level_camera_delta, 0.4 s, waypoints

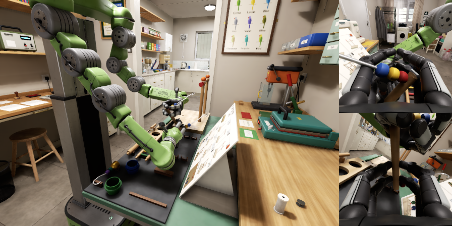R 45 319 738, 24 -13 96, 79 -56 -27, 10, tips 18 -12 146, 18 14 146, -18 14 146, -18 -12 146. L 5 232 700, -30 2 -95, -95 0 30, 0, tips 18 9 145, 18 -7 144, -18 -8 144, -18 8 144. Base. Camera 462, 1 33 94, 100 -3 0

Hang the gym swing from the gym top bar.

R500500500500500500490t500516492i500478489m500478490r500521490 L500500500500500500561t500533502i500465503m500466503r500533503 B500500500
